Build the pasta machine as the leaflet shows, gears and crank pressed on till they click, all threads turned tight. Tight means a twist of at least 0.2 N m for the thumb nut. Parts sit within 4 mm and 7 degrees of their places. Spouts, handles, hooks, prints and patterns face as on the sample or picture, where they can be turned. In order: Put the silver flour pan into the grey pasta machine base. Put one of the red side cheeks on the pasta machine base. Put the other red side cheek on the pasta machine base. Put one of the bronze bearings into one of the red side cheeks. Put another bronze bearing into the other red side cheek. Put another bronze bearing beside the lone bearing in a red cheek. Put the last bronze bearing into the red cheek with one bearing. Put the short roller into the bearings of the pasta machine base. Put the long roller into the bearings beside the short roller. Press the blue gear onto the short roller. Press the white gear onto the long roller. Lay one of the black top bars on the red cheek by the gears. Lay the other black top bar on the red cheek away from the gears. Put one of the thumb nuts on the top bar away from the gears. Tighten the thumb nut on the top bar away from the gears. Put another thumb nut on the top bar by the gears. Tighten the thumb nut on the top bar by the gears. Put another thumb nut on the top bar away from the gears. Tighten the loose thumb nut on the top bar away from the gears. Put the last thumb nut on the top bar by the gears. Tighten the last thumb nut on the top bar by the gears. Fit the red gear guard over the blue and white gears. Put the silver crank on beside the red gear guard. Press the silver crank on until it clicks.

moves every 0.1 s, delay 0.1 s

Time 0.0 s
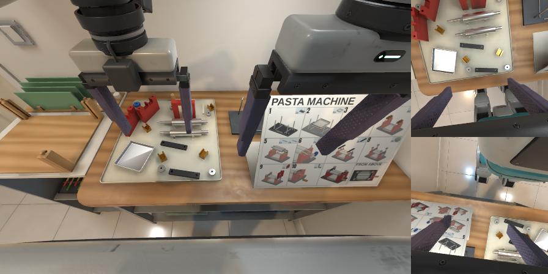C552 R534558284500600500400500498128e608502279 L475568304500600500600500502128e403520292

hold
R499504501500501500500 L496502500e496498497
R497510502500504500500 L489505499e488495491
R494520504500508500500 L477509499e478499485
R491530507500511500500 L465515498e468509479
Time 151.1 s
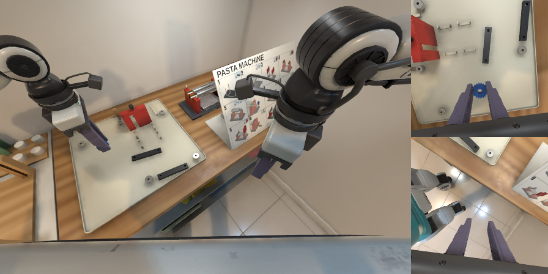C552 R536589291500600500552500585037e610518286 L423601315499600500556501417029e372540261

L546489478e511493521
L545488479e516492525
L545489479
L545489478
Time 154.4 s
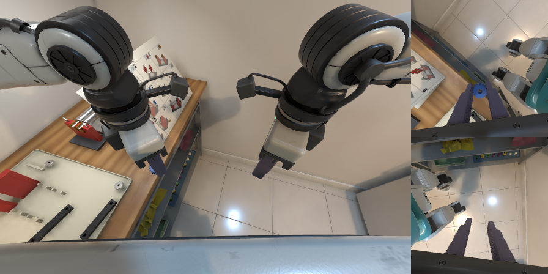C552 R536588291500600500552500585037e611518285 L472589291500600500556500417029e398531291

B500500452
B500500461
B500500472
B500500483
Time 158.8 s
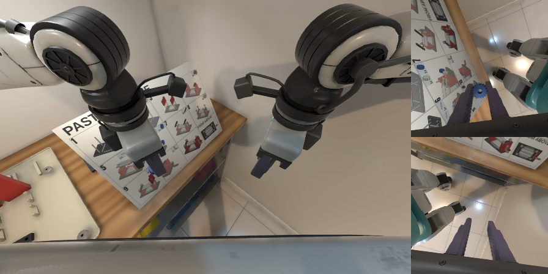C552 R535588291500600500552500585037e610518286 L472589291500600500557500418029e397531290

B504500580
B504500577
B504500575
B504500572
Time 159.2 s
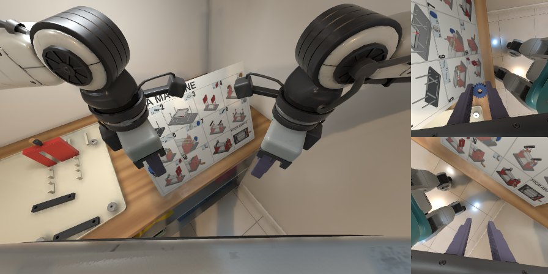C552 R535588291500600500552500585037e608518289 L472589291500600500557500418029e395531287

B504501569
B503501565
B503500560
B503500555
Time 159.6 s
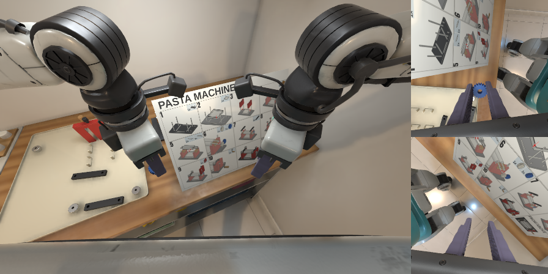C552 R535588291500600500552500585037e608518289 L472589291500600500557500418029e395531288

R501500500 B503500551
L501500500 B502500546
B502500540
B502500534
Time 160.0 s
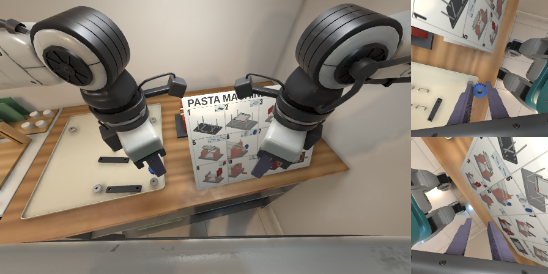C552 R535588291500600500552500585037e610518286 L472589291500600500557500418029e398531290

B501500528
B501500521
B501500515
R501500500 L501500500500501500500 B501500509
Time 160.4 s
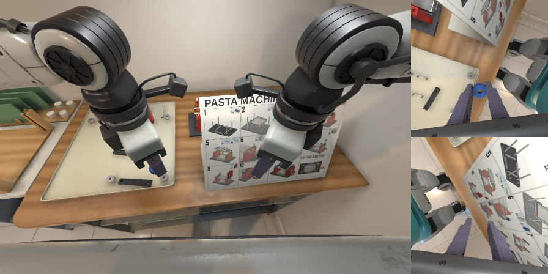C552 R535588291500600500552500585037e610518286 L472589291500600500557500418029e398531290

R501500500
hold
hold
hold
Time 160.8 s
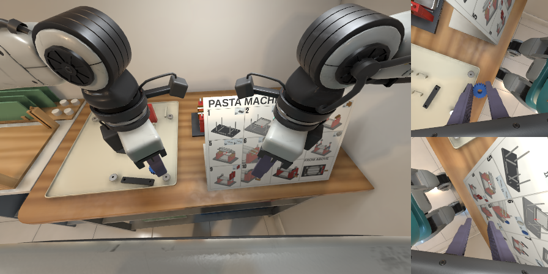C552 R536588291500600500552500585037e610518286 L472589291500600500556500417029e398531290

R500492500500500500490 L500499503501497499500
R500483500 L501498507502494497500
R500475500 L501497513503490494500
R500470500 L501496518504487493500
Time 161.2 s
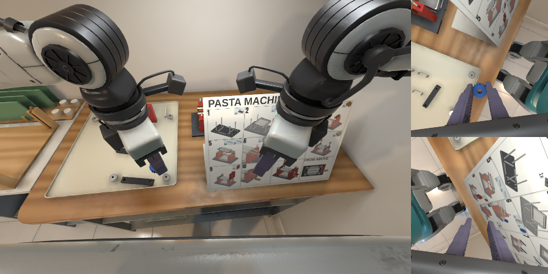C552 R536585291500600500552500585028e610516285 L472588292502600501560500420029e397531290

R500468500 L501495520504485492500
R500468500 L502495521505484491500
R500468500 L502495521505483491500
R499468500e496483494 L502495521505484491500
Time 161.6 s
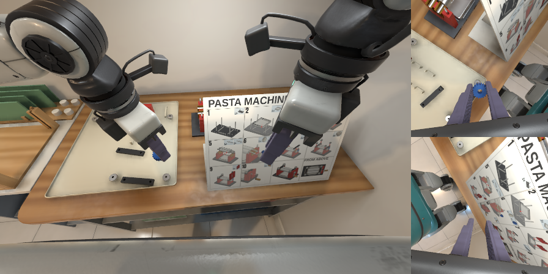C552 R536572291500600500552500585027e610511283 L473586300511599508574497433029e391532285

R498468503500500501500e496485494 L501495521505484491500
R495469508501500503500 L501495521505484492500
R490476515502500506500 L501495522505484492500
R485485522503501509500 L501495522505483491500
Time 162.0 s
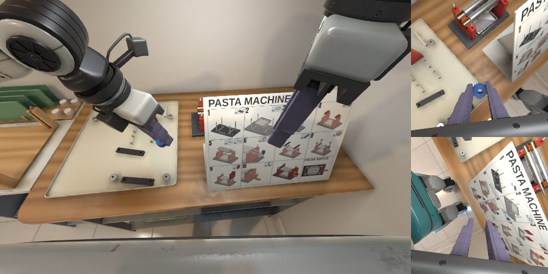C552 R534556293498600501552500585027e609505281 L474584310522595521589489455029e387534282

R482494527504501511500 L500494522504484491500
R481501530504501512500 L500494521504484492500
R481504530504501512500 L500494522505484492500
R480504530504501512500 L500494522505484491500e497501496
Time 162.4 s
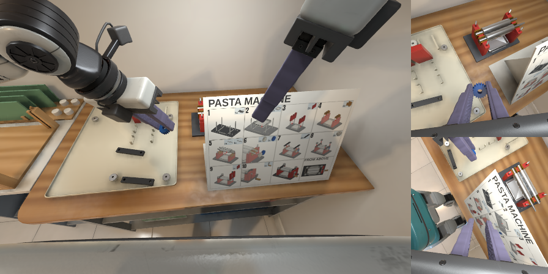C552 R527553304482598506553504585027e609508282 L474581320527590533595480478029e384536279

R480504529505501512500 L500494521505484491500e498499497
R481504529505501512500 L500495521505484491500
R481504529504501513500 L500495521504484490500
R481503530504501513500 L499494522504485489500
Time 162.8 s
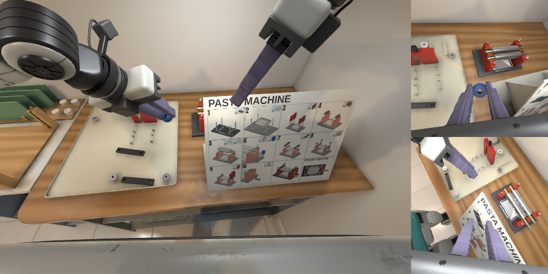C552 R518555317465593512553509585027e610514285 L474579329529584546595468499029e383536278

R481503530505501512500e501511504 L500494522503486488500
R481503529505501512500 L501493521502488486500
R481503528504501512500 L501493520501489485500
R481503529504501512500 L501494520501490484500
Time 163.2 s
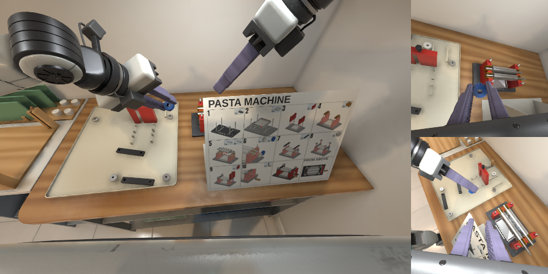C552 R510557330449584518552513585027e610520287 L474577339533576556585450517029e382539277

R481503529504501513500 L501494521501491484500
R481503529504501513500 L501493520501491484500
R481502529505501512500 L501493520501490483500
R482502529505502512500 L500493520501490483500
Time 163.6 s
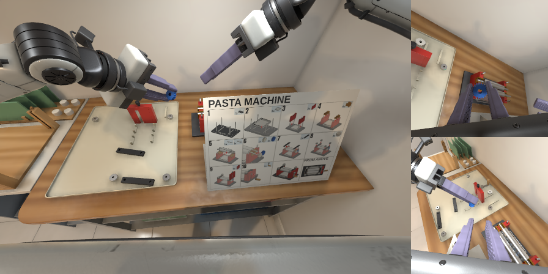C552 R503558341436574522550518585027e608528290 L474574347540568562570434527029e380544274

R482502529504502512500 L500493520501491484500
R482502529504501512500 L500493520501491484500
R482502529504501512500 L500493521501490484500
R482502529505501513500 L500493521501490484500
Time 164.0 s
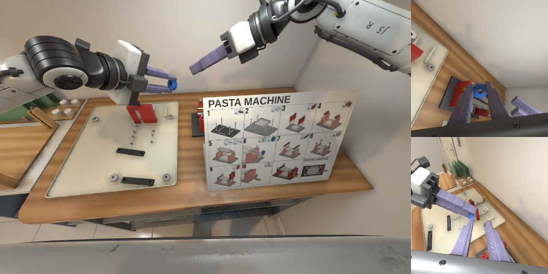C552 R493559355423558528548522585027e605536294 L474571357547554570543417536029e379549272

R483502529505501513500 L500493520501491483500e502510500
R484502528504501512500 L499493520501491483500
R486501523503501509500 L499493520501490484500
R490501516503501507500 L499493520501490484500
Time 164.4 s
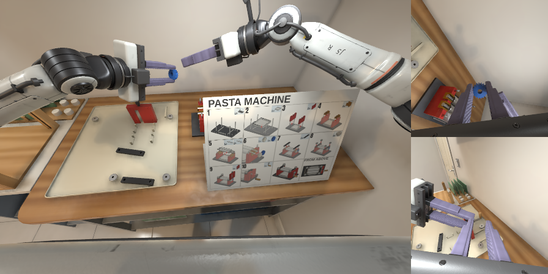C552 R485560368414540532544525586027e598546297 L474567366548541577515409539029e380553273

R495500508 L499493519501491484500
R499500503500501501500 L499494518501491485500
L499495514501493489500
L499497509501496493500
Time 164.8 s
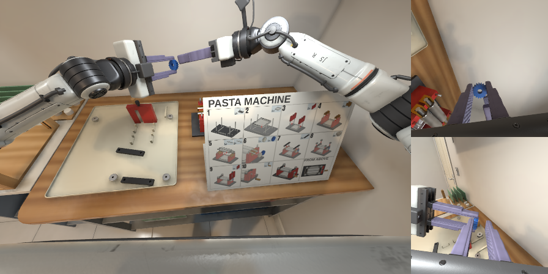C552 R483560373412534534543526586027e595550298 L474565375545529584487409539029e384562274

L499498505500498496500
hold
L500500500
hold
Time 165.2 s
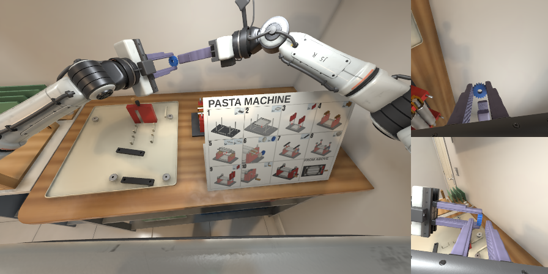C552 R483560373412534534543526586027e595550298 L473564377544526586479410538029e386564275

hold
R496501501
R492503503
R489504504
R488505505
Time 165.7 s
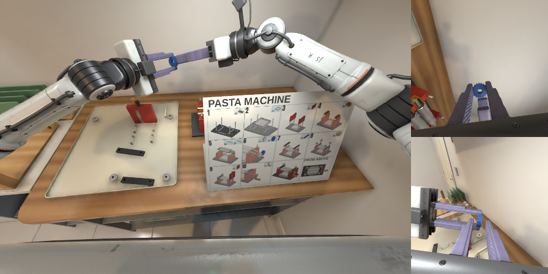C552 R481561374412534534543526586027e593550299 L474564377544526586479410538029e386564275

R489504505
R491503503
R495502502
hold
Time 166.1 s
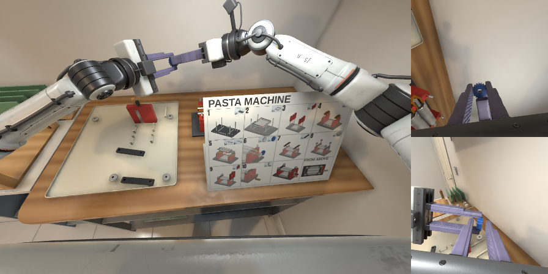C552 R476562375412534534543526586027e589551301 L474564377544526586479410538029e386564275

hold
hold
R501500500501500500473
hold
hold
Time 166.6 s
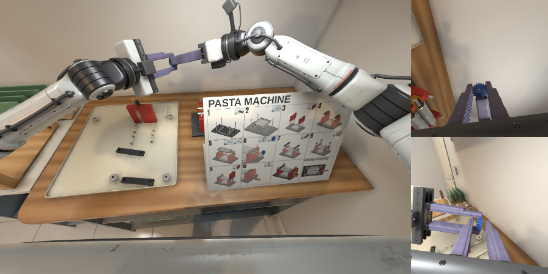C552 R476562375412534534543525586027e589551301 L474564377544526586479410538029e386564275

hold
hold
R500500500
hold
hold
L500500500500500500514
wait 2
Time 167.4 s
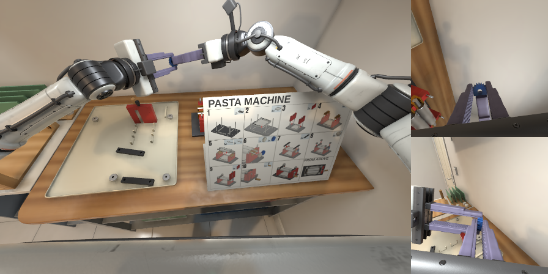C552 R476562375412534534543525587012e589551301 L474564377544526586479410538029e386564275

hold
hold
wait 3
R507497497 L497498493e499507495
R516494494e516495495 L495498486499500500460e496509490
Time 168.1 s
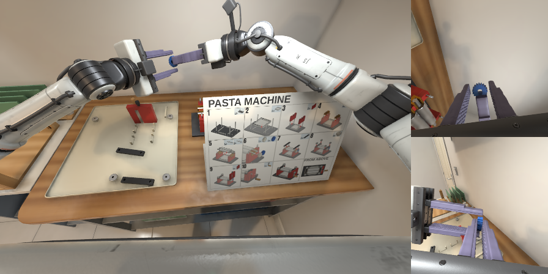C552 R476562375412534534543525586012e589551301 L474564377544526586479410538043e386564275

R525494491502497497500e520494492 L496507483494502498460e493502490
R529498491505494493500 L500518485489504496460e492496492
R524504494508491490500 L505526489486505496460e495494497
R517508498509490489500 L508529493484506495500
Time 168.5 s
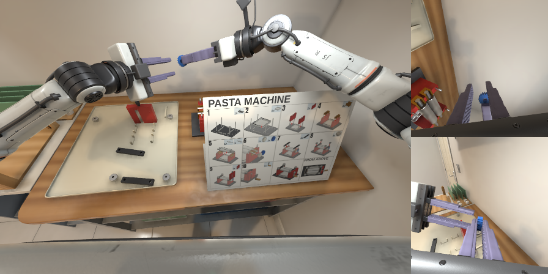C552 R484560373413536533542522588012e596549298 L472565372546530583478413544030e383566271

R515511500509490488500 L509530495484506495500
R514511499510489487500 L509531495484506495500
R514511499510489487500 L510530495484506494500
R515511500510490488500 L510529494484506494500
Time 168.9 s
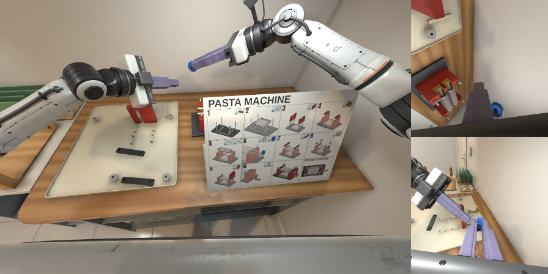C552 R492564371415547525530503595012e597547298 L475579368556545570477427565000e384565272

R515511500510490488500 L510529494484506495500
R515511499509490487500 L509529494484505495500
R515510500509490487500 L509530494484505495500
R516510500510490488500 L509530493484506495500
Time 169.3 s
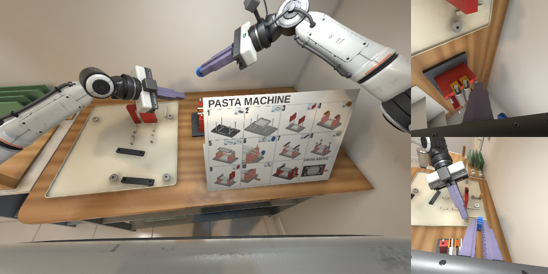C552 R500569371423560520511482598011e596545299 L480593366566555550478450584000e387567275

R516511500510490488500 L509529493484506495500
R516510501510490488500 L509528494484506495500
R515510501509490487500 L509527494484506495500
R516510501509490487500 L509527494484505495500
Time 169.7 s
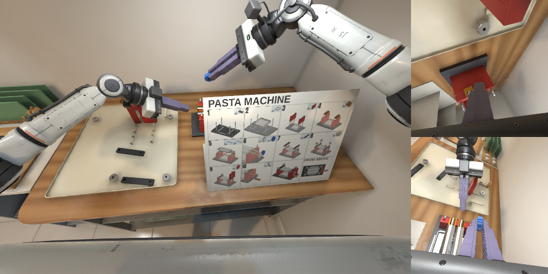C552 R507574371432571519491466594011e595542299 L484606363575560529484474595000e394571279

R516510500509489488500 L509526494485505495500
R517510500509488488500 L510523495487504496500
R517510500507487489500 L513515497492503498500
R516510500505486490500 L513506499497501499500e510499507
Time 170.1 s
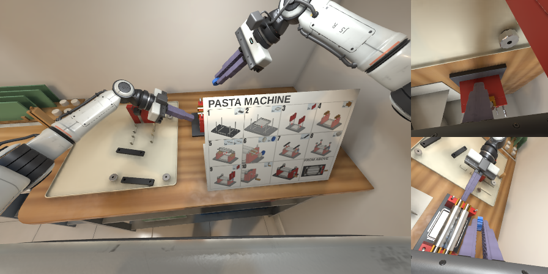C552 R514578371443580518468458585011e595540299 L488617360581558510490497599000e404576285

R515510499504485490500 L508501500499500500500
R515509499504485490500
R515509499503484490500
R516509499502484491500
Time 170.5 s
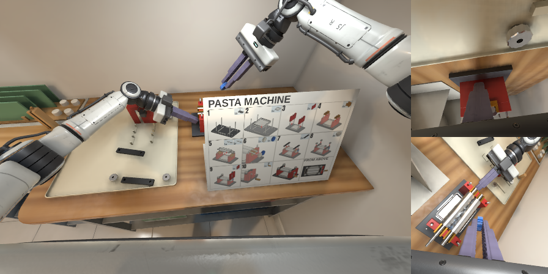C552 R521583371452587512444459572011e593538300 L492619360582557507491500600000e407575287

R516510499502484491500
R516510499502484490500
R516509499502484490500
R516509499502484491500
